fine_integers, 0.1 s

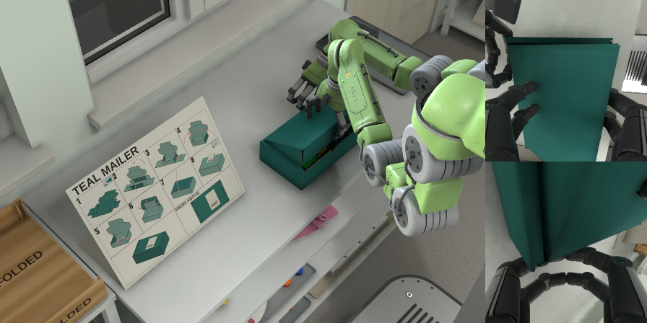R 644 -60 49, 9 64 -77, -8 77 63, 0, tips 19 -8 130, 18 6 130, -18 6 130, -18 -6 130. L 504 -33 112, 11 0 -99, -99 -2 -11, 80, tips 19 47 147, 18 -49 146, -18 -49 146, -18 47 147. Base. Camera -213 980 1370, 47 -45 -76, -69 -72 0
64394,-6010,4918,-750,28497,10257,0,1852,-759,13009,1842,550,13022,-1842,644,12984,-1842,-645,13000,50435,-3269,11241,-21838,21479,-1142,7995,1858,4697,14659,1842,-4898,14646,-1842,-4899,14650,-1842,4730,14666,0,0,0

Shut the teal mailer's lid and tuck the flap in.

64402,-6006,4955,-751,28487,10257,0,1853,-574,12947,1842,296,12878,-1842,365,12854,-1842,-373,12879,48719,-3274,9889,-22481,22113,200,6529,1859,4170,14649,1842,-3821,14658,-1842,-3917,14666,-1842,4302,14664,-10,-2,1
